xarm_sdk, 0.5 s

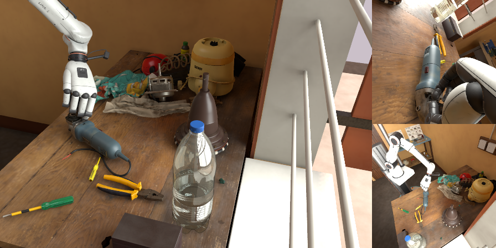R 510 74 824, -28 -10 -96, 32 -95 0, 0, tips 24 54 155, 26 80 157, 9 61 104, -14 57 93, -30 56 84. Base. Camera 711 -999 1511, 14 81 -56, 99 -15 3
arm.set_servo_cartesian([510.0, 74.4, 824.2, 179.7, 17.2, 18.8])
arm.set_gripper_position(0)
arm.move_thumb(24.4, 54.0, 154.8)
arm.move_index(25.8, 79.9, 157.1)
arm.move_middle(9.3, 61.4, 104.3)
arm.move_ring(-14.0, 57.0, 93.4)
arm.move_little(-30.1, 55.5, 84.2)
base.move(0.0, 0.0, 0.0)

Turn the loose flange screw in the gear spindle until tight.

arm.set_servo_cartesian([509.7, 74.9, 824.1, 179.5, 17.2, -7.1])
arm.move_thumb(25.3, 60.2, 152.3)
arm.move_index(27.3, 72.7, 154.7)
arm.move_middle(9.3, 61.5, 101.3)
arm.move_ring(-14.1, 57.0, 89.5)
arm.move_little(-29.3, 55.5, 80.7)
base.move(0.1, 0.1, 0.0)
